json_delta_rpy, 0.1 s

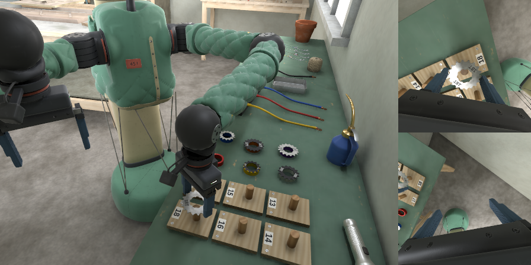R 800 -372 243, 0 0 -100, 0 -100 0, 110. L 910 -113 78, 0 0 -100, -99 -15 0, 74. Camera 1276 -301 562, -73 38 -57, 46 89 1

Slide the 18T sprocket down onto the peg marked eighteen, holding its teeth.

{"right": {"position": {"x": 0.1, "y": 0.1, "z": 0.0}}, "left": {"position": {"x": 0.0, "y": 0.1, "z": 0.0}, "grip": 0.62}}
